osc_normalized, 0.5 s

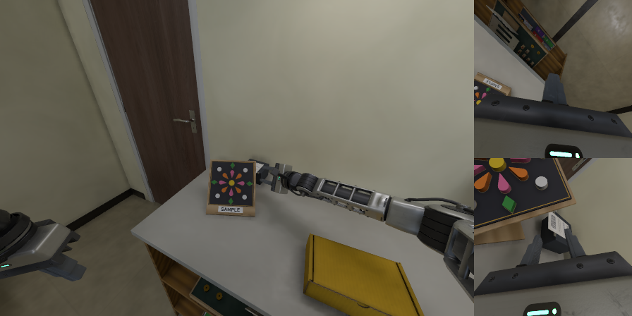R 636 -331 896, 91 26 -32, 40 -34 85, 45. L 388 215 941, 9 -23 -97, 21 96 -21, 0. Base. Camera 126 -30 1283, 84 -29 -47, -32 -95 0

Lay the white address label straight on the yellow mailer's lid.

[0.066, 0.006, -0.058, 0.067, -0.051, -0.085, 0.18, 0.000, 0.000, 0.000, 0.000, 0.000, 0.000, 1.00, 0.000, 0.000, 0.000]
